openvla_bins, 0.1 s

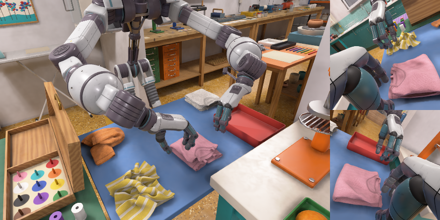R 42 124 701, 20 79 58, 93 -33 13, 42, tips 21 27 153, 30 89 155, 6 89 154. L 230 57 805, -10 91 40, 59 -27 76, 42, tips 21 -27 153, 30 -89 155, 6 -89 155. Base. Camera 585, -5 -86 -51

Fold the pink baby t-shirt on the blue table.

125 127 130 126 123 125 90 128 128 128 128 128 128 128 128 128 127 126 132 129 134 132 91 128 128 128 128 128 128 128 128 128 128 128 128
